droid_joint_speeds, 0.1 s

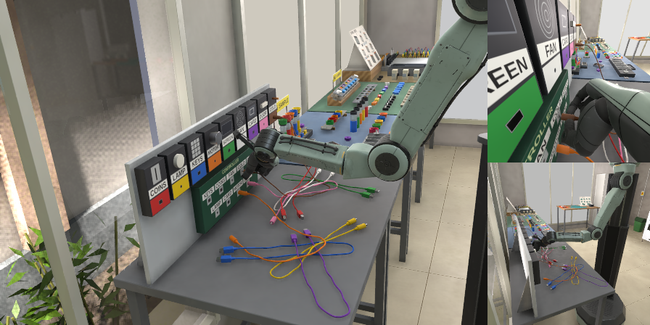R joints 49 19 77 -42 -66 111, 426 -580 953, 40 -46 -79, -76 -65 0, 0, tips 20 42 128, 25 68 131, 8 54 75, -14 52 67. Torso joints 781. Base. Camera 831 767 1550, -26 -89 -36, -95 31 -8

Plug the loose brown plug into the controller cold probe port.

[0.01, 0.02, -0.02, 0.00, 0.01, 0.00, 1.00, 0.001, 0.022, -0.011, 0.007, -0.011, -0.009, 0.000, 0.000, 0.000, 0.000, 0.000, 0.000, 0.000, 0.000, 0.000, 0.00]
